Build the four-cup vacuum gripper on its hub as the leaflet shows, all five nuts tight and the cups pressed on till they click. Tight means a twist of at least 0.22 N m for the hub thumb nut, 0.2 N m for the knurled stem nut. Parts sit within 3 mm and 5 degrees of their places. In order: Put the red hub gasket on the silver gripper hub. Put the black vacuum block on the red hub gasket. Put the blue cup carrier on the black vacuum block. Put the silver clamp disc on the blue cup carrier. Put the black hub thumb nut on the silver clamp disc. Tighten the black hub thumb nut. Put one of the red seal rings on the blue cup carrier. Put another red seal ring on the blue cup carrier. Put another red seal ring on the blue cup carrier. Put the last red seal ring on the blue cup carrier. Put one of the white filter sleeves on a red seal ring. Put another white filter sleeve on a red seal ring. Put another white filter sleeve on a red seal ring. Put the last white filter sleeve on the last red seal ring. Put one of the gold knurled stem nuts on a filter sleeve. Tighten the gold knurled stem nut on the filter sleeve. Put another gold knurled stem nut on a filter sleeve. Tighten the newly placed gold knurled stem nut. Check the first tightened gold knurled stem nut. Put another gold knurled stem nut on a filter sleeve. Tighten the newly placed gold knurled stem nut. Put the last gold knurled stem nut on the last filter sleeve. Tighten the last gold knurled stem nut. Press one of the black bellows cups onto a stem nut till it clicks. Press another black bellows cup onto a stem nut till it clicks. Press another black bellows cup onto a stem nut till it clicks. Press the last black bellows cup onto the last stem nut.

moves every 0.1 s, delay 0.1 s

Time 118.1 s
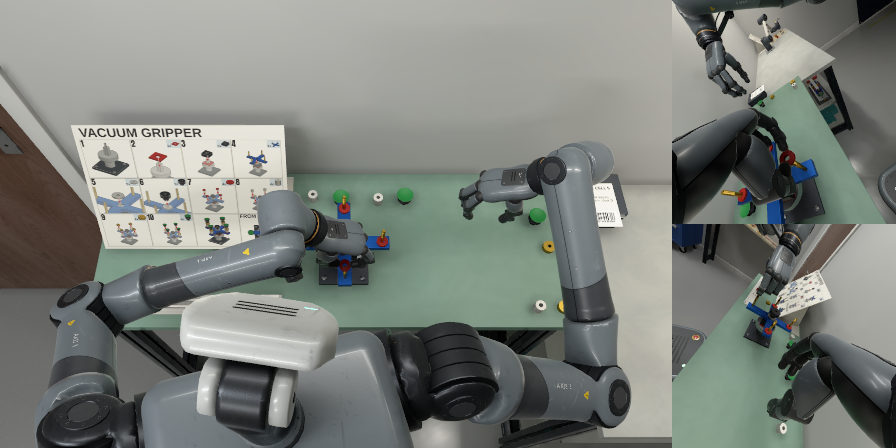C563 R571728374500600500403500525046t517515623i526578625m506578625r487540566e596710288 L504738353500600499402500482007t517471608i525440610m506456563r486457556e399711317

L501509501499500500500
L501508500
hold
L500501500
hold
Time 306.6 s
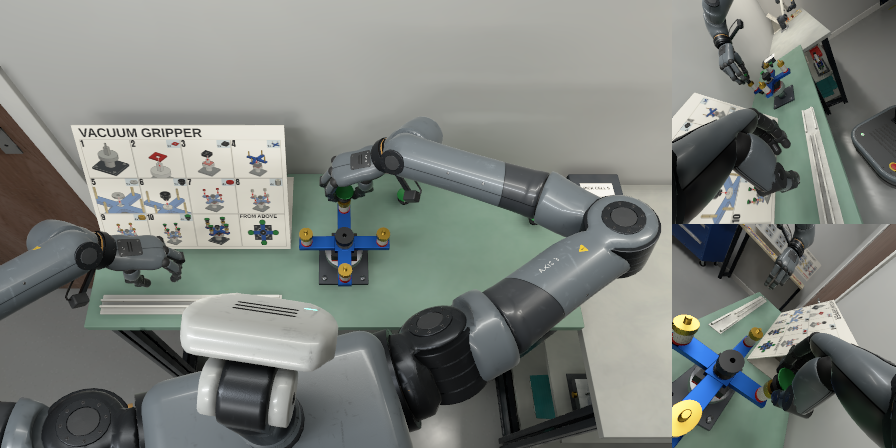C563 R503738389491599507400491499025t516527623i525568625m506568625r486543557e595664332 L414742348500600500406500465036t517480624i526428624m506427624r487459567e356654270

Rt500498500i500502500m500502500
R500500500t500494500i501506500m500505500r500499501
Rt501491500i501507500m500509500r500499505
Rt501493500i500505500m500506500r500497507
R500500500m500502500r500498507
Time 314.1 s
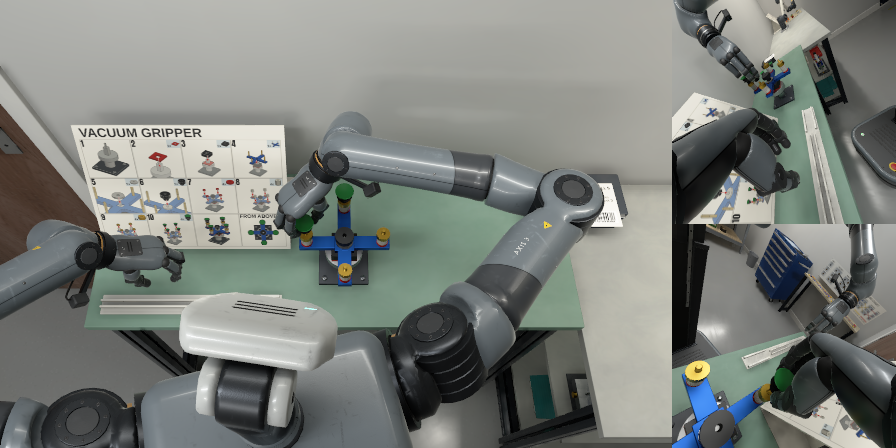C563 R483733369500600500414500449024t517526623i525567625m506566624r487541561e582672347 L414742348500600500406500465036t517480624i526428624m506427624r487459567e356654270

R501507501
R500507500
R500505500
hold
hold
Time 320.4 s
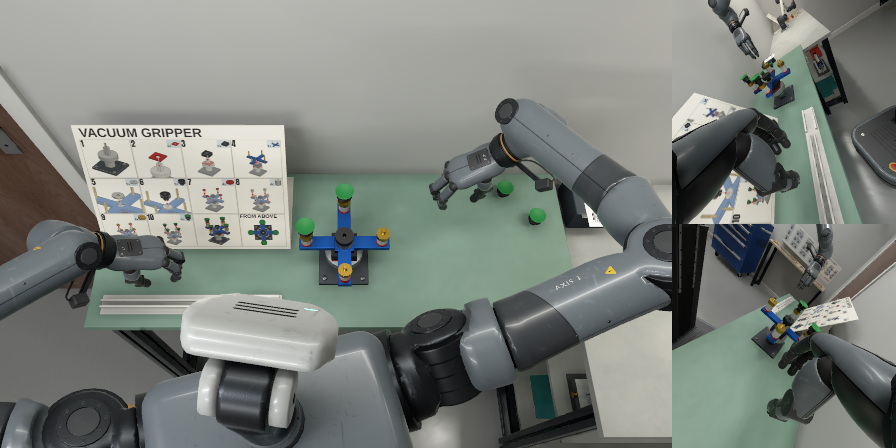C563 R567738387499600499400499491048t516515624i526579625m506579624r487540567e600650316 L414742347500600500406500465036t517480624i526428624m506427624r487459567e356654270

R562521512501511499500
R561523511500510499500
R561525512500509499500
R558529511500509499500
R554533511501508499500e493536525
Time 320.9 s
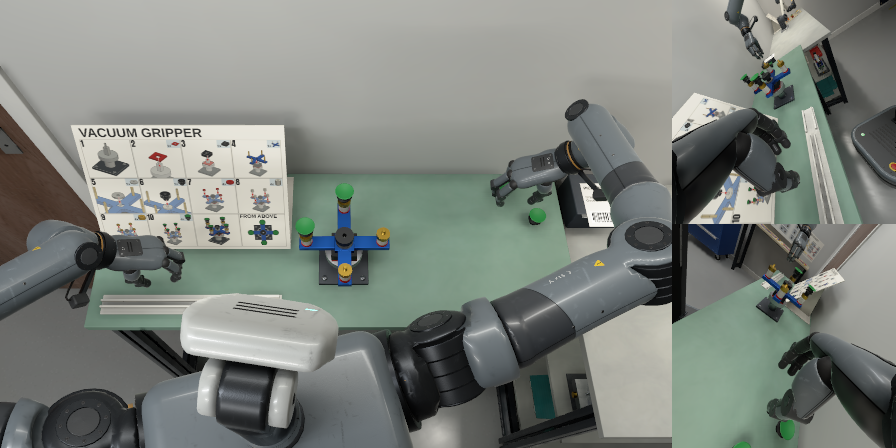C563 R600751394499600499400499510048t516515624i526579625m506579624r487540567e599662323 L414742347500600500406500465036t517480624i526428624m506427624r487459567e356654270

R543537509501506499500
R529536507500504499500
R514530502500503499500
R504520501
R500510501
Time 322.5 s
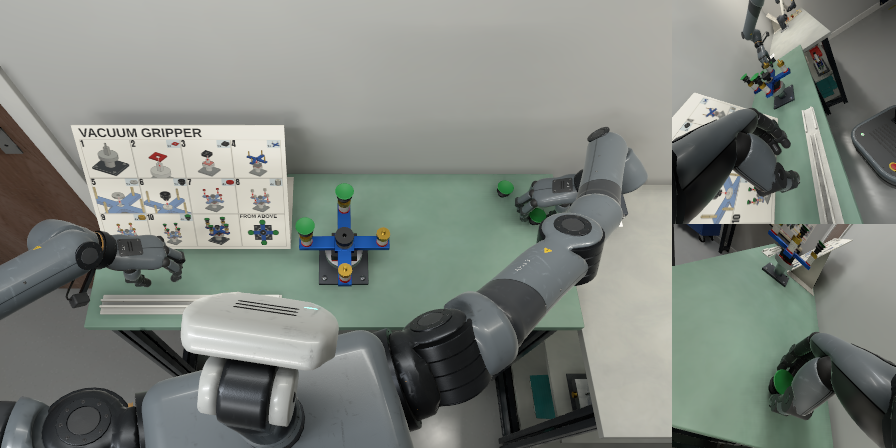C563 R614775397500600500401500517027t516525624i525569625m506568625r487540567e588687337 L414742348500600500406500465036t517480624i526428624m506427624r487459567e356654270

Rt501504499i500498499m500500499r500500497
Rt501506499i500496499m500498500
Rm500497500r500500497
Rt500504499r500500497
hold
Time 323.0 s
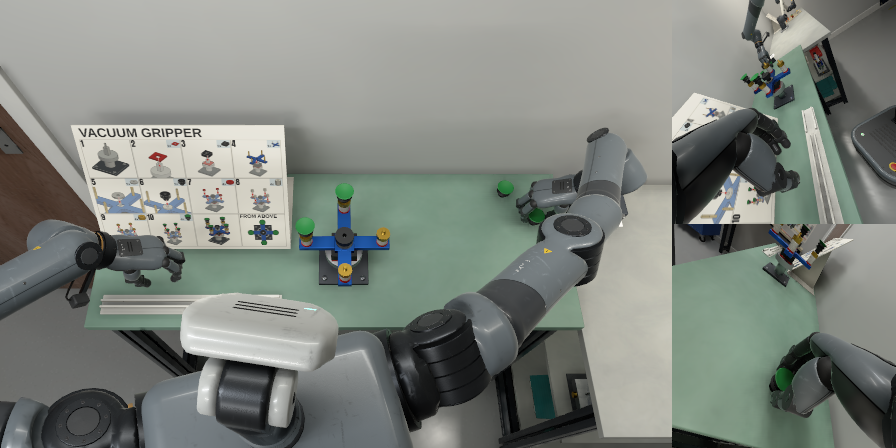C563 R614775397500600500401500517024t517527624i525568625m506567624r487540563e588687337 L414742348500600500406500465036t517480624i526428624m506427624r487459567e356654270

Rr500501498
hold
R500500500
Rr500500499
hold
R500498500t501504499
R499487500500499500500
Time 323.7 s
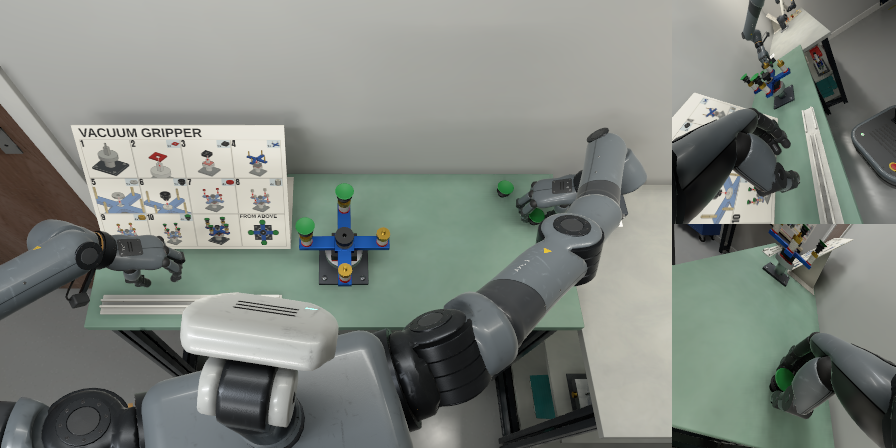C563 R614775397500600500401500517024t516527623i525567625m506566624r487541560e588687337 L414742348500600500406500465036t517480624i526428624m506427624r487459567e356654270

R497475499500498500500
R488465497500496500500
R477461493500494500500
R465459490500492500500
R453460487500489500500
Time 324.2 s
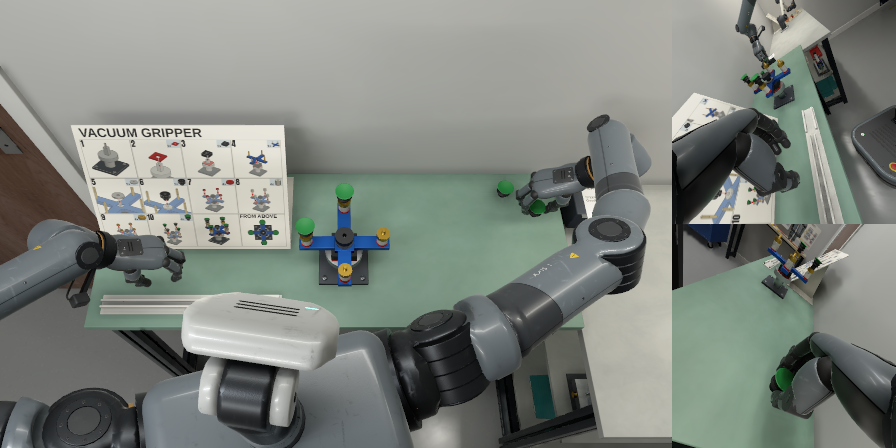C563 R607759395501600500400501510024t517527623i525567625m506566624r487541560e599667325 L414742348500600500406500465036t517480624i526428624m506427624r487459567e356654270

R445463485499487501500
R441467484499486501500
R439471484500485501500
R438474484500485501500
R438477483499485501500
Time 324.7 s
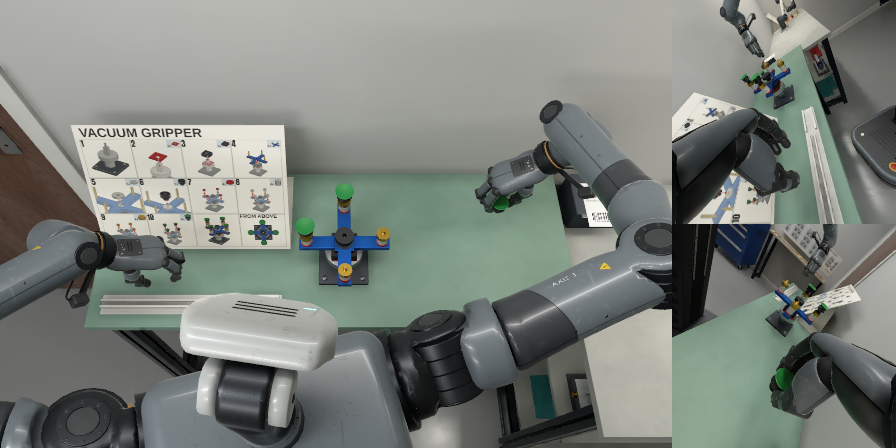C563 R577741386501600501401501485023t517527623i525567625m506566624r487541560e600650316 L414742348500600500406500465036t517480624i526428624m506427624r487459567e356654270

R437479483499484501500
R436481483500485501500
R435483483500486501500
R437486483499488500500
R441489484500490500500t499503500i500496499m500498499
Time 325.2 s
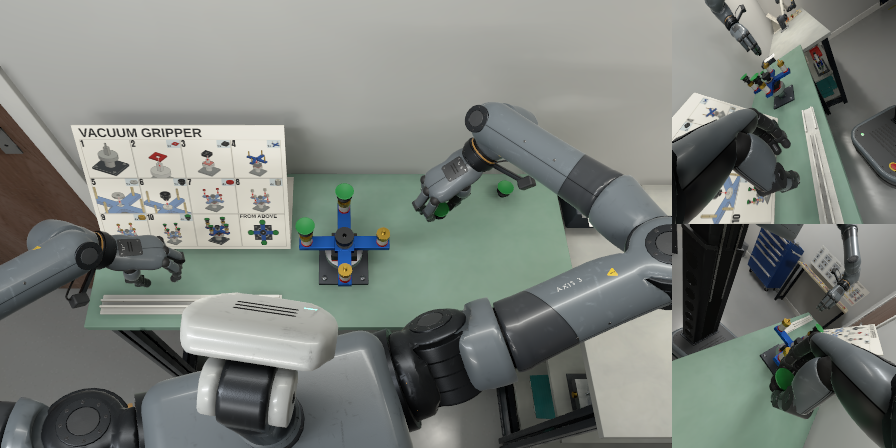C563 R543731376501600500409501458023t517527623i525567625m506566624r487541560e599650317 L414742348500600500406500465036t517480624i526428624m506427624r487459567e356654270

R451494487500493501500
R464500490500495501500
R478505494500497501500t501505499m500499500
R491511498
R499512500
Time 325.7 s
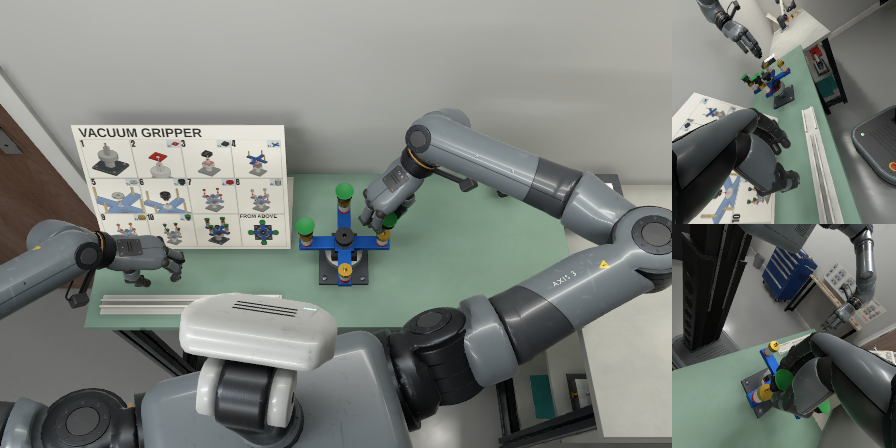C563 R522730370501600500414500449023t516527623i525566625m506566624r487541560e598656324 L414742348500600500406500465036t517480624i526428624m506427624r487459567e356654270

R501507500
hold
hold
hold
R500500500
hold
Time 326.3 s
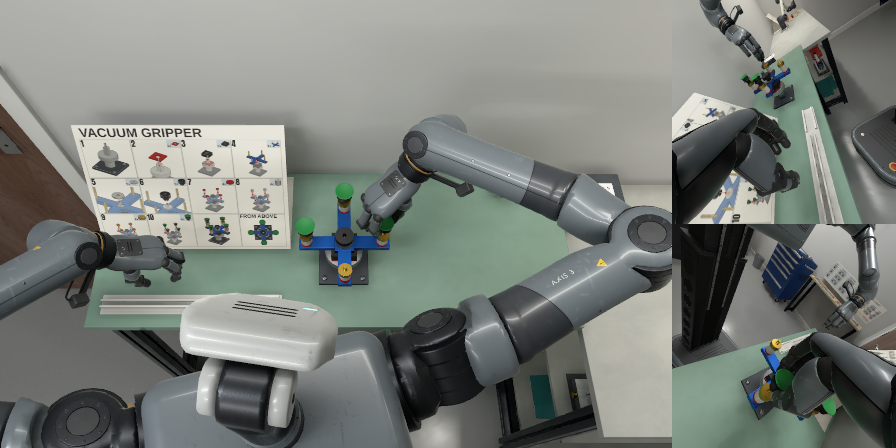C563 R522733370500600500414500449023t516527623i525566625m506566624r487541560e598657324 L414742348500600500406500465036t517480624i526428624m506427624r487459567e356654270

hold
R500503501499500501500
R501505501499500502500
R501507501
R501507501
R500505500
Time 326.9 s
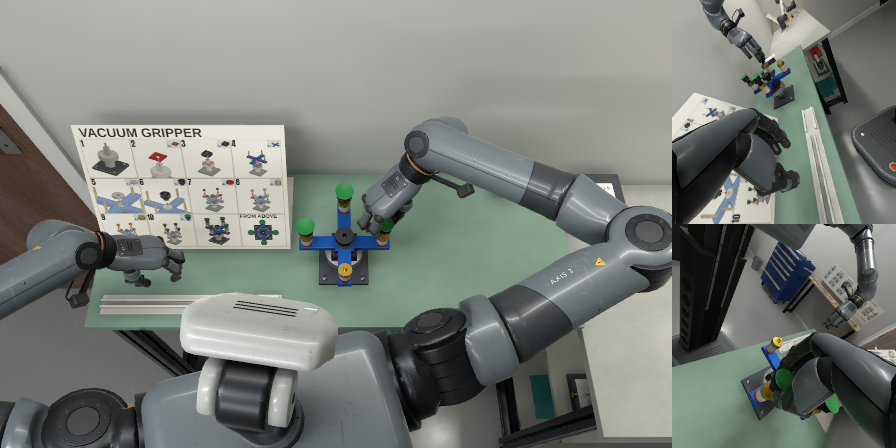C563 R523735370498600499414498449023t516527623i525566625m506566624r487541560e598658324 L414742348500600500406500465036t517480624i526428624m506427624r487459567e356654270

hold
hold
hold
R500501500t502512497i500493498m500495498
R500503500t503523493i499487497m500490496
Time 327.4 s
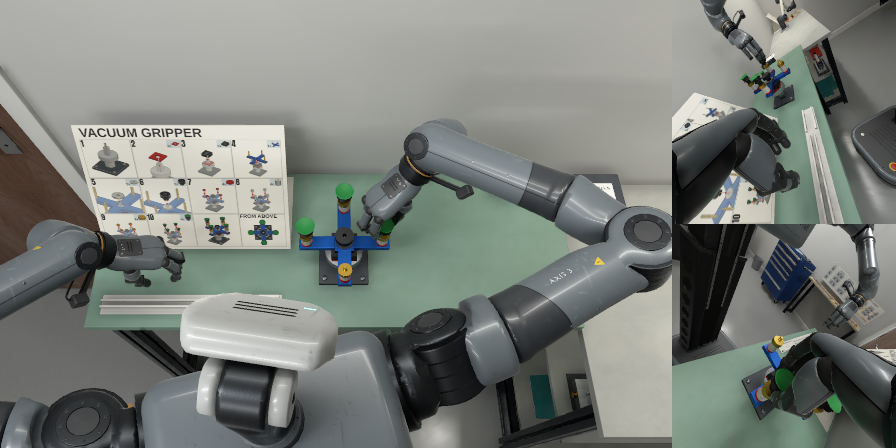C563 R523736370498600499414498449023t516527623i525567625m506566624r487541560e598659325 L414742348500600500406500465036t517480624i526428624m506427624r487459567e356654270

R500503500t505533487i499482494m500485493r500501499
R500503500t505533487m500486494r500501498
R500504500i498481494m500486494r500501498e498498503
R500506500r500501498e499499502
R500508500r500501498
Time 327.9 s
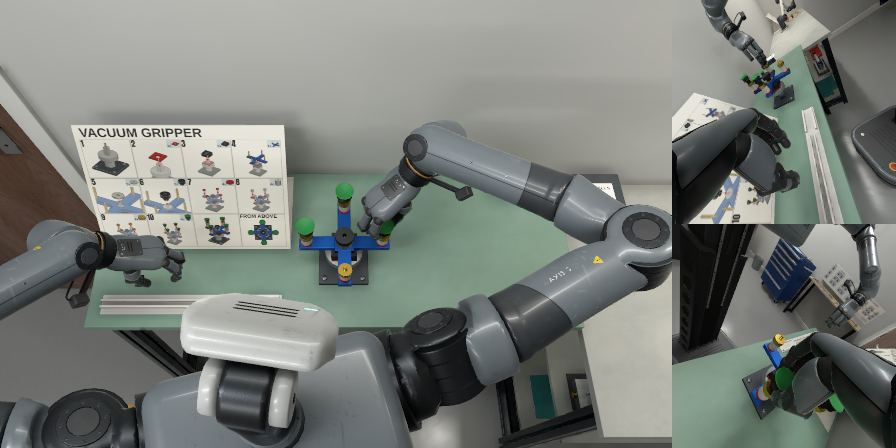C563 R523737370498600499414498449021t516528623i525567625m506564623r487542558e598658325 L414742347500600500406500465036t517480624i526428624m506427624r487459567e356654270

R500511500
R500512500
R500512500
hold
R500510500
R500506500
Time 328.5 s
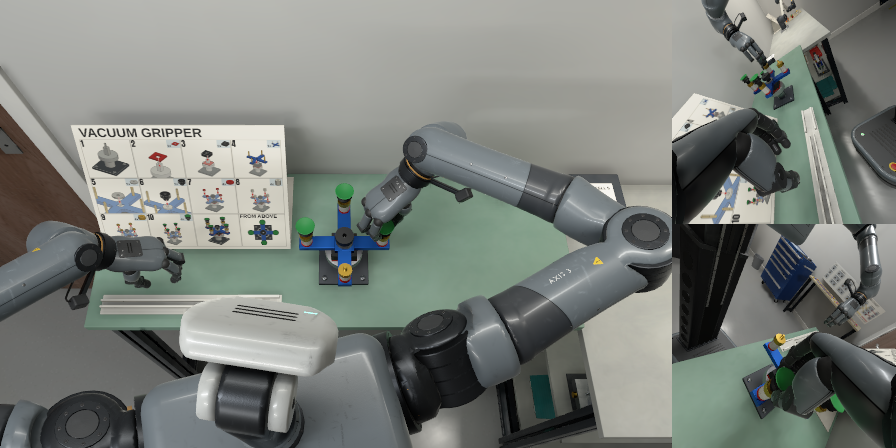C563 R523738370498600500414498449021t516528623i525567625m506564623r486543556e598659325 L414742347500600500406500465036t517480624i526428624m506427624r487459567e356654270

R500501500
R500499500
R500497500
R500496499
hold
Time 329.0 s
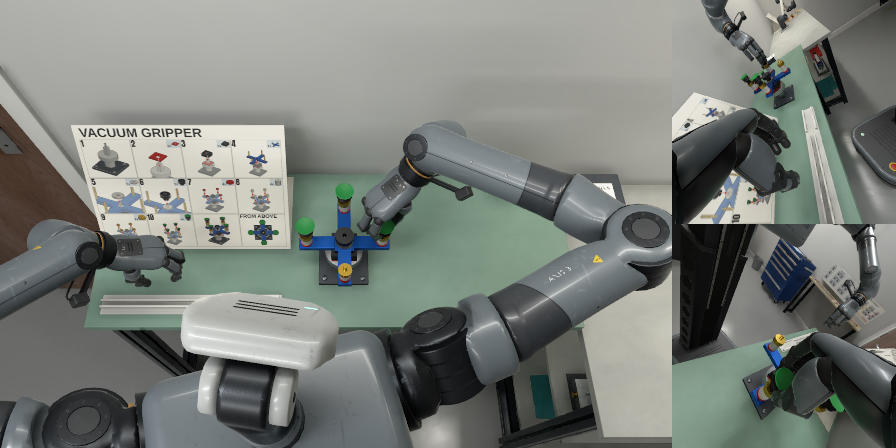C563 R523737370498600499414498449022t516528623i525567625m506564623r486543556e598658325 L414742348500600500406500465036t517480624i526428624m506427624r487459567e356654270

hold
R499498500
R499500500t503526491i499486496m500489496
Rt501509498i500495499m500496499
Rt500499500i500501500m500501500
Rt500499500i500501500m500501500
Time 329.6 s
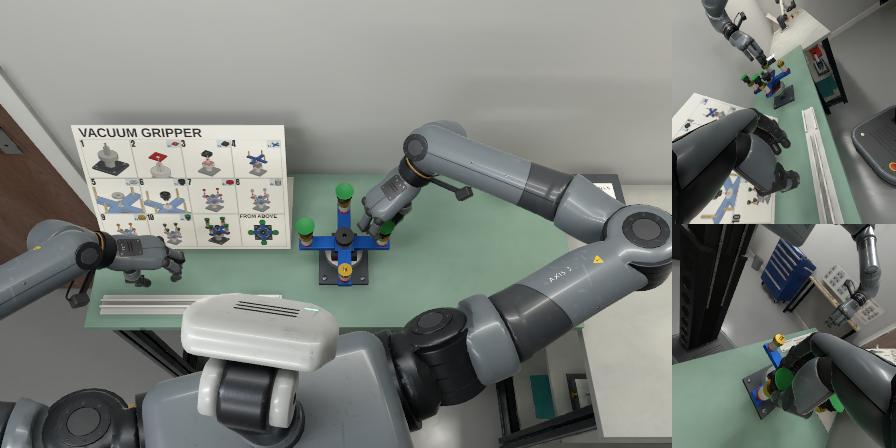C563 R523737370498600499414498449024t516526624i525568625m506565624r486543556e598658325 L414742347500600500406500465036t517480624i526428624m506427624r487459567e356654270

Rt500499500i500502500m500502500
Rt500499500i500502500m500503500
Rt500495500i501505500m500506500r500499502
Rt500491499i501508499m500510500r500499505
Rt501493500i501506500m500507501r500499505
Ri500503500r500499505
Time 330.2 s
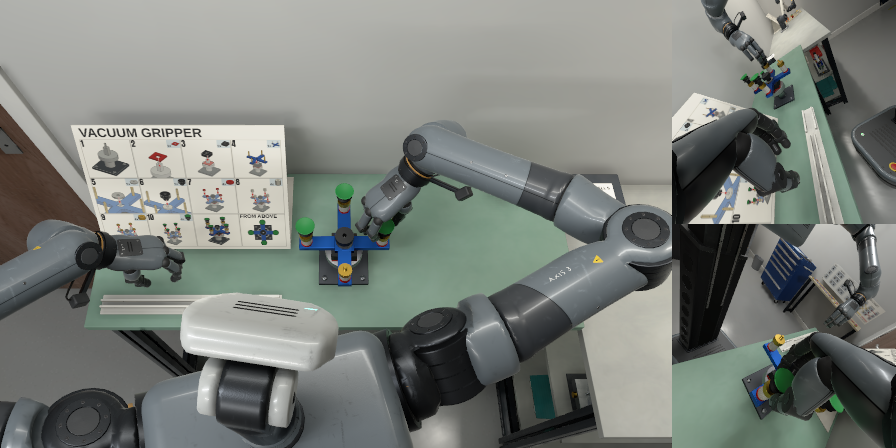C563 R522737370498600499414498449039t516519623i526575625m506574624r487542560e598658325 L414742348500600500406500465036t517480624i526428624m506427624r487459567e356654270

Rt501500500r500499505
Rt500501500r500499504
Rr500499503
Rm500501500
hold
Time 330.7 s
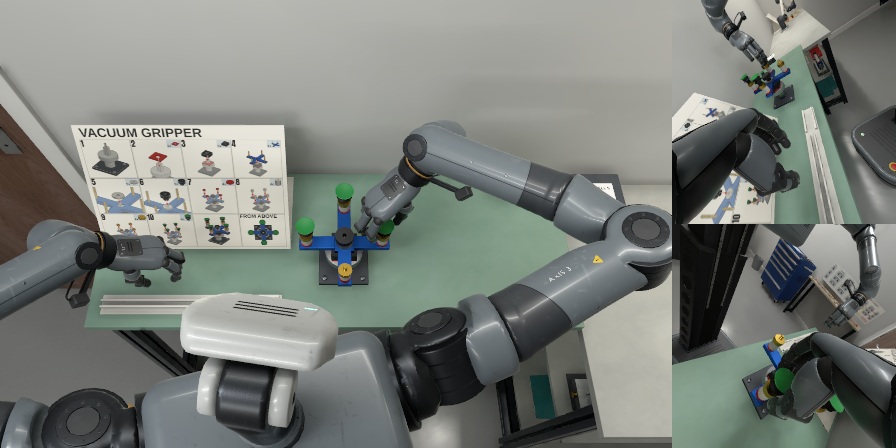C563 R523737370498600499414498449042t517517623i526576625m506576625r487540566e598658325 L414742348500600500406500465036t517480624i526428624m506427624r487459567e356654270

R500498500t500497500i500502500m500503500
R500488499i500503500m500503500
R501477500
R507473503500502500500
R515476508500504501500
R531486517501507501500
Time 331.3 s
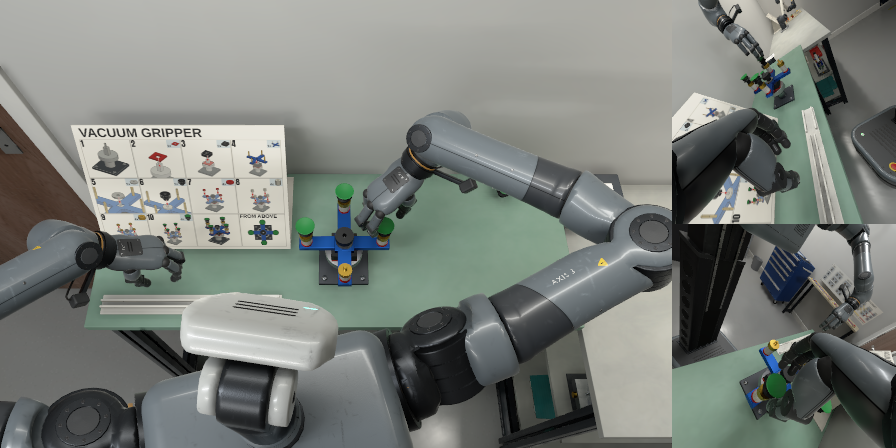C563 R525728371498600499413498451048t517515623i526579625m506579625r487540566e598653321 L414742348500600500406500465036t517480624i526428624m506427624r487459567e356654270

R546496526501510500500
R554505531501514500500
R557512532501517500500
R557517532502518500500
R556519532503519500500
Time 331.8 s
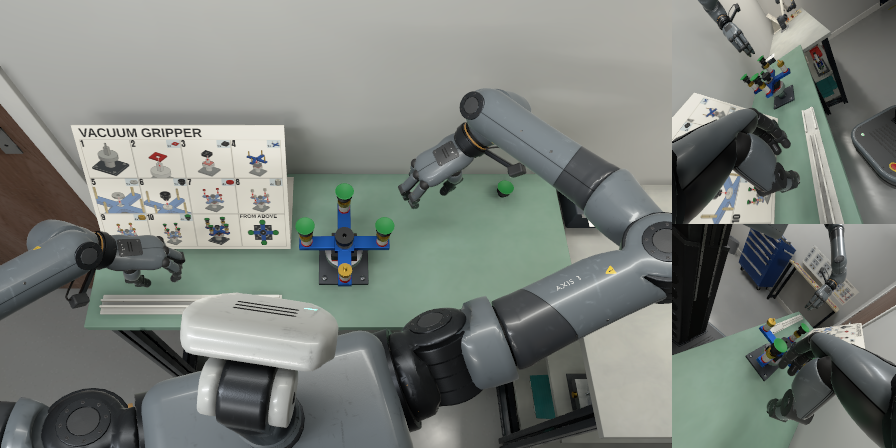C563 R550729387497600502404498474048t517515623i526579625m506579625r487540566e599651318 L414742348500600500406500465036t517480624i526428624m506427624r487459567e356654270

R554522531503520499500
R553525531503520499500
R552529530503520499500
R551532529503519499500
R548536527503517499500e496528518
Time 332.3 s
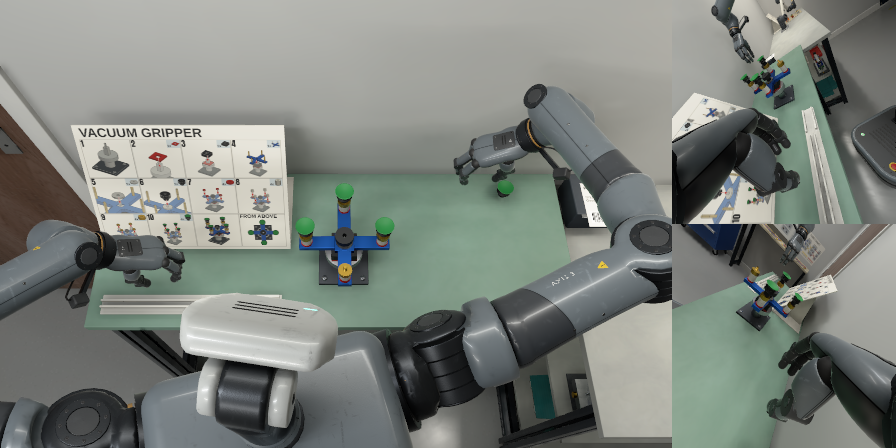C563 R579743404500600507401499510048t517515623i526579625m506579625r487540566e599661323 L414742348500600500406500465036t517480624i526428624m506427624r487459567e356654270

R544541525502516499500e492532522
R532543520502513498500
R520542513502509498500
R510533506
R502522502
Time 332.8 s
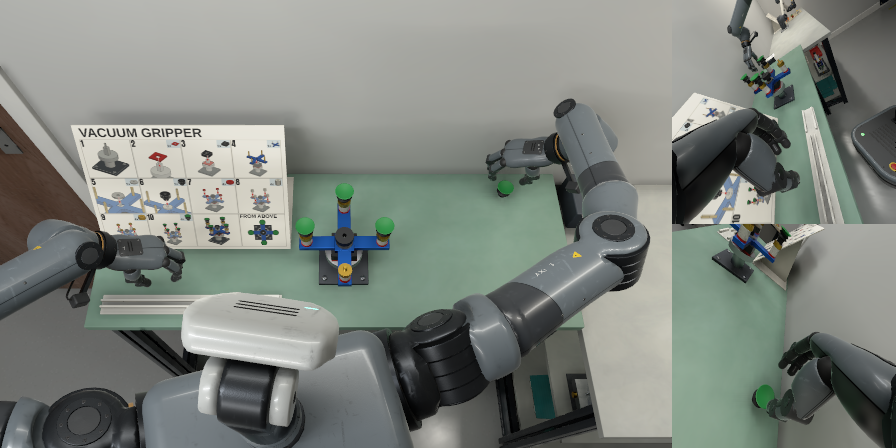C563 R598764415503600509406500533048t517515623i526579625m506579625r487540566e594677332 L414742348500600500406500465036t517480624i526428624m506427624r487459567e356654270

R499511501500501500500
R499504500
hold
hold
hold
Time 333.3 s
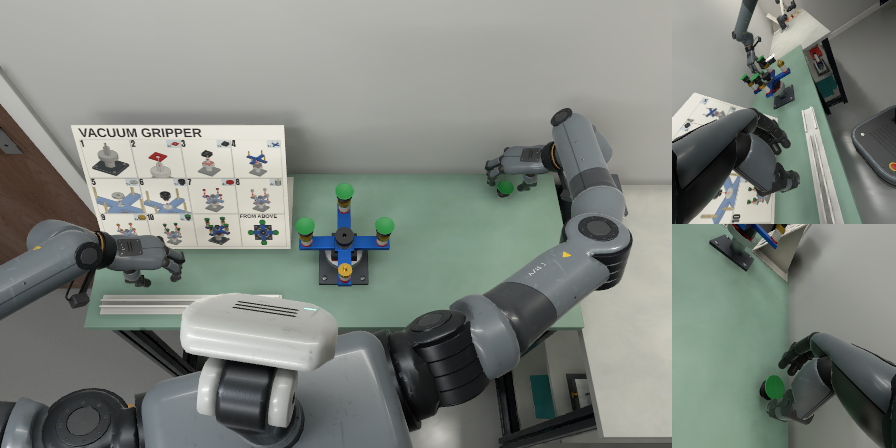C563 R598768415503600509406500534048t517515623i526579625m506579625r487540566e593679333 L414742348500600500406500465036t517480624i526428624m506427624r487459567e356654270

R499508500
R499516500t500504500i500497500m500497500
R499517500t500509500i499491500m500491500
R500513500t500512500i499488500m500488500
R500507500t500511500i499488500m500488500
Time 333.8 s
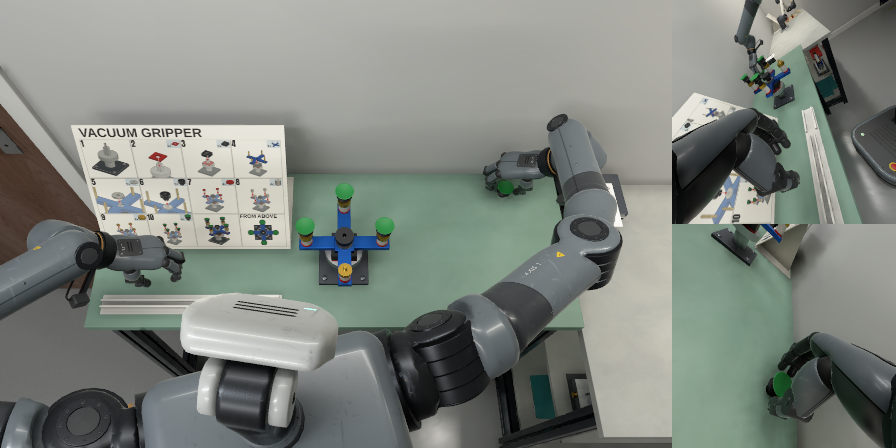C563 R597775415503600509406500534033t517522623i526572625m506571625r487540566e591684335 L414742348500600500406500465036t517480624i526428624m506427624r487459567e356654270

Rt500501500i500498500m500499500
Rt500503499i500498499m500499499r500500498
Rr500500497
Rt500506499i500496499m500496499
Rt500503500i500497500m500497500r500500497
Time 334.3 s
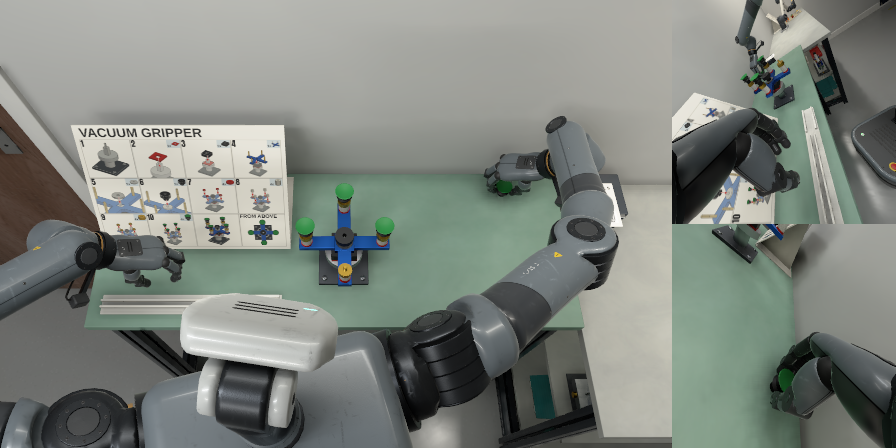C563 R597775415503599510406500534025t516526623i525567624m506567624r487540563e591684335 L414742348500600500406500465036t517480624i526428624m506427624r487459567e356654270

hold
Rr500501498
Rt501504499
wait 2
R499489499500499500500
R497476498500497499500
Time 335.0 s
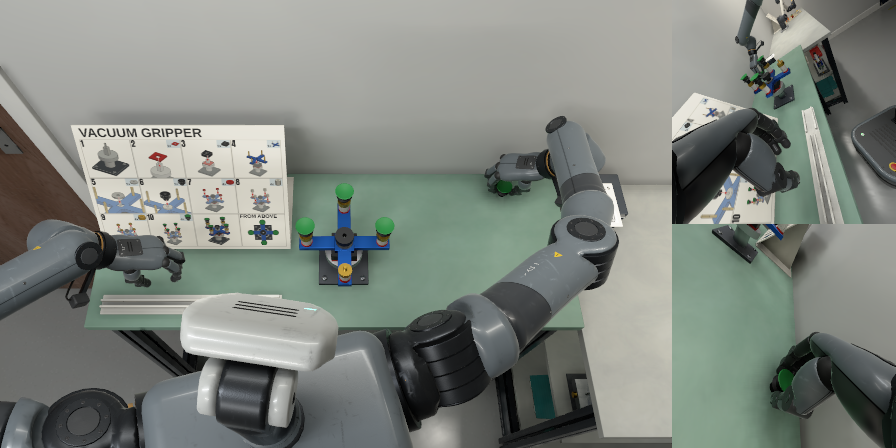C563 R597775415503600509406500533024t517526623i525567625m506567625r487541561e592683334 L414742348500600500406500465036t517480624i526428624m506427624r487459567e356654270

R489462492500493499500
R478455485500488500500e515461482
R468454478500484501500e511458479
R461457473500481501500t500505499i500497499m500497499
R456462471499479500500r500500499
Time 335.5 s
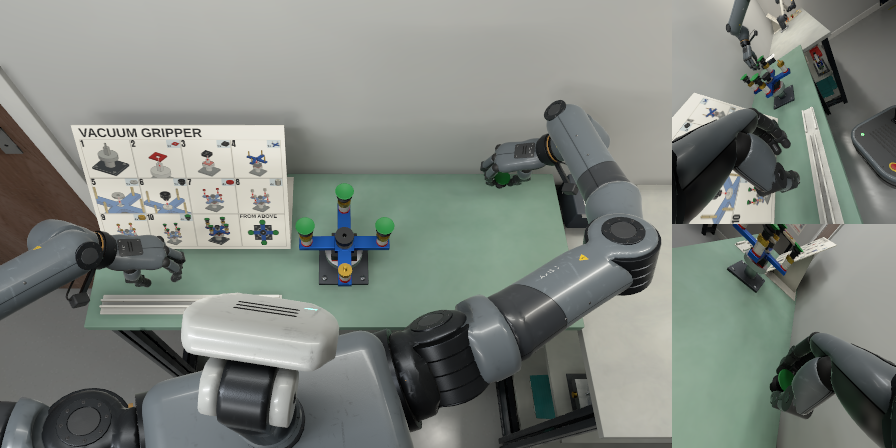C563 R587754407502599511401500514024t517526623i525567625m506566625r487541561e599663324 L414742347500600500406500465036t517480624i526428624m506427624r487459567e356654270

R454465470499477500500
R453468469499475501500
R453470468499474501500
R451472468499474500500
R450474467499473500500
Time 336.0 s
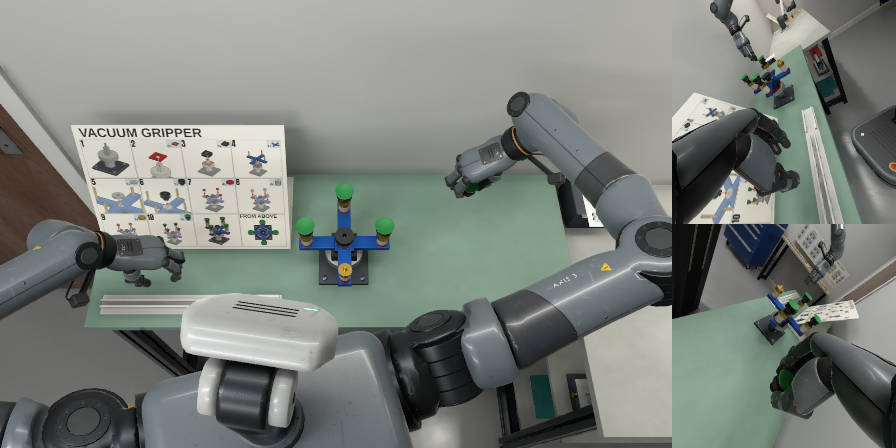C563 R562736390497599510405501470023t516526623i525566624m506566624r487541560e599651317 L414742348500600500406500465036t517480624i526428624m506427624r487459567e356654270

R449476467499473500500
R448478466499473501500
R448481466499474501500
R448483466499475501500
R447486466500476500500
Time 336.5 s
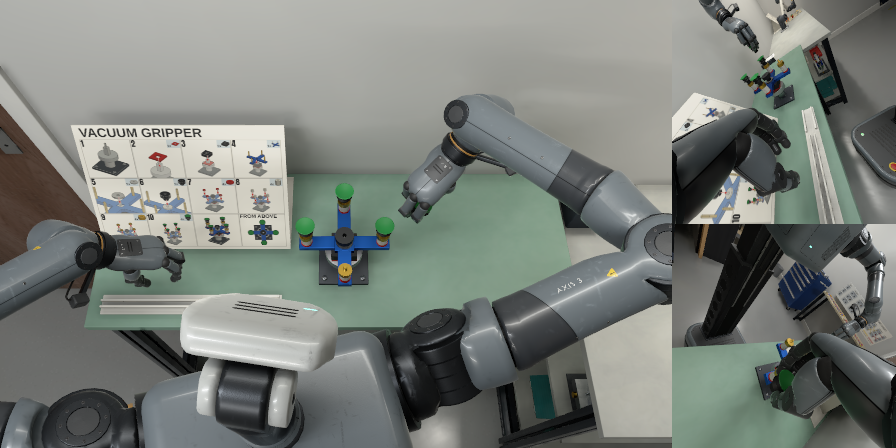C563 R535724371493599507430500429023t516526623i525566624m506566624r487541560e599650319 L414742348500600500406500465036t517480624i526428624m506427624r487459567e356654270

R447491465500478500500e494517524
R448498466499481501500e491521529
R451506468499483501500e487526533
R463517476500487501500e486526529
R476526485500491501500
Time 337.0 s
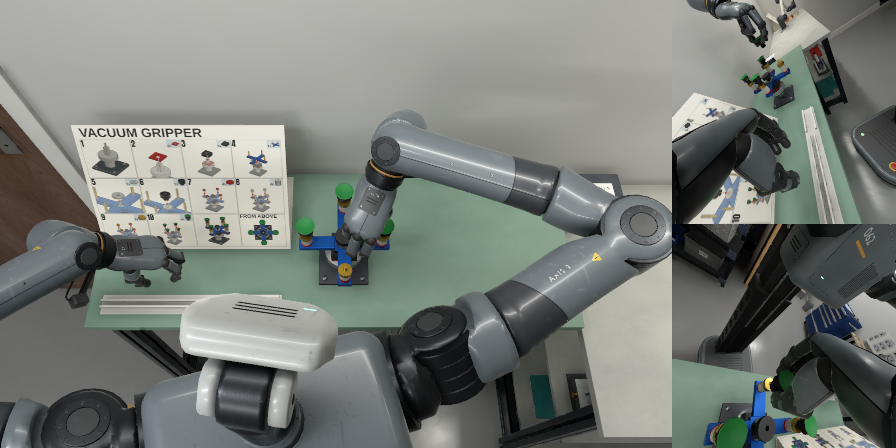C563 R508723353491599504461500408023t516527623i525566624m506566624r487541560e593662334 L414742347500600500406500465036t517480624i526428624m506427624r487459567e356654270

R489524493
R498518498500499500500
R501510500
hold
hold
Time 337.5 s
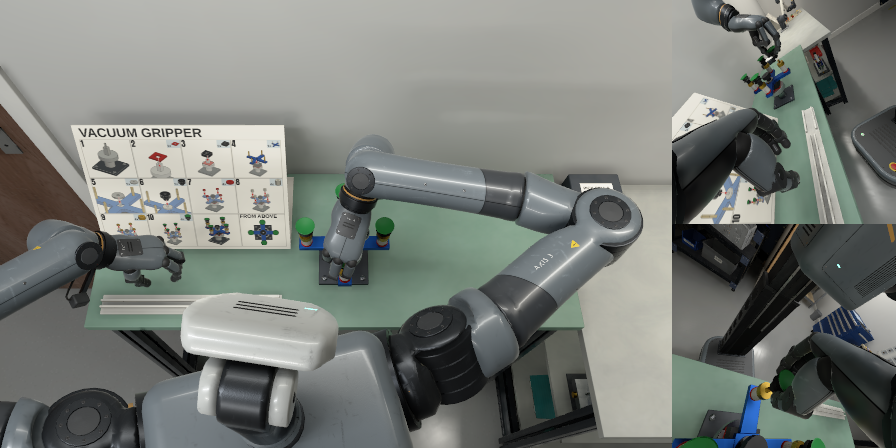C563 R504732350491600503466500406024t516526623i525566624m506566625r487541560e591668337 L414742348500600500406500465036t517480624i526428624m506427624r487459567e356654270

R500500500
hold
hold
R501503500497500503500
R502505501495500504500
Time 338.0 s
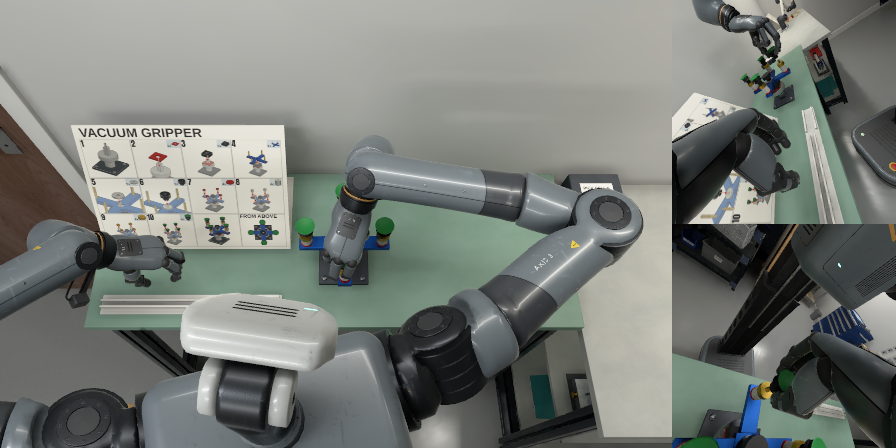C563 R504733350489599502466498406024t516526623i525566625m506566625r487541560e592668336 L414742348500600500406500465036t517480624i526428624m506427624r487459567e356654270

R502507501
R500508500
R499506500
R500502500
hold
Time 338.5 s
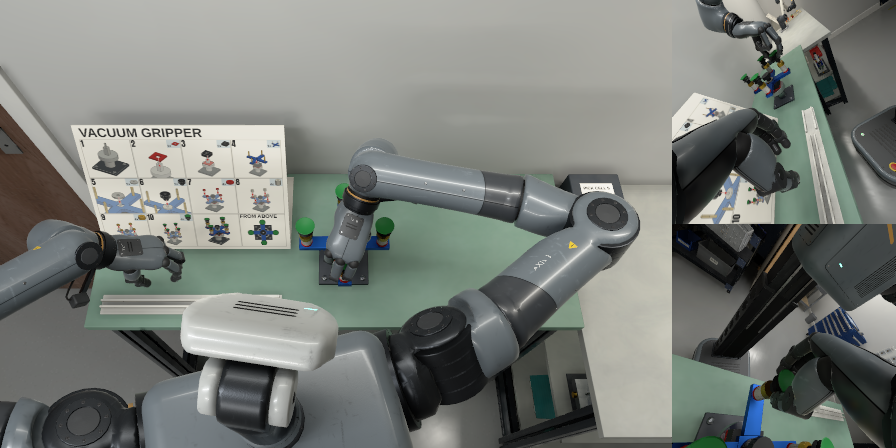C563 R504736350487599499466495406025t516525623i525566625m506566625r487541560e592670337 L414742348500600500406500465036t517480624i526428624m506427624r487459567e356654270

hold
R500501500t502509498i500496499m500496498
R500503500t503520495i499491498m500491497
R500504500t504531489i499485495m500485493r500501499
R500503500t504534487i499482495m500484493r500501498
R500503500i499482494m500483493r500501498
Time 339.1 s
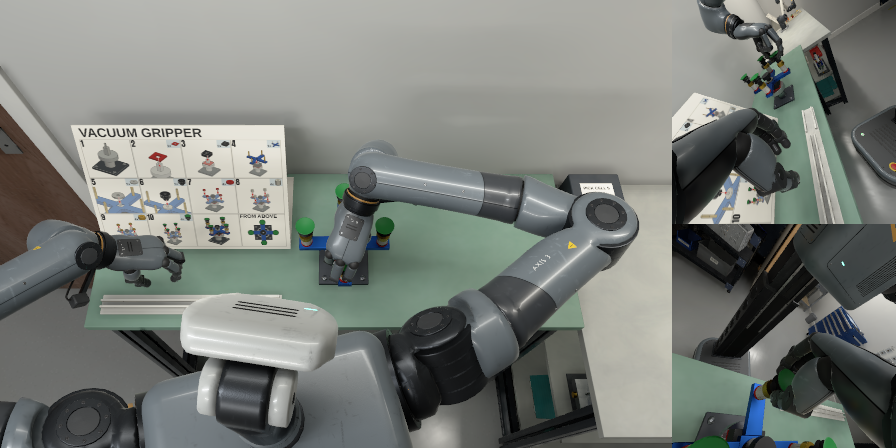C563 R504737350487599499466495406022t517528623i525566624m506566624r487542559e591671337 L414742348500600500406500465036t517480624i526428624m506427624r487459567e356654270

R500505500r500501498
R500508500r500501498
R500511500
R500512500
R500512500
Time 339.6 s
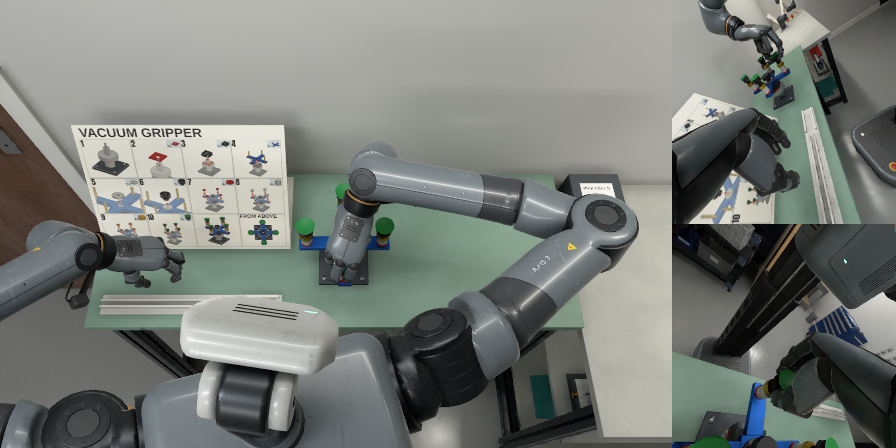C563 R504738350487599500466495406022t517527623i525565624m506565624r486543557e591671337 L414742347500600500406500465036t517480624i526428624m506427624r487459567e356654270

hold
R500510500
R500506500
R500501500499499500500
R500499500
R500497500
R500496500
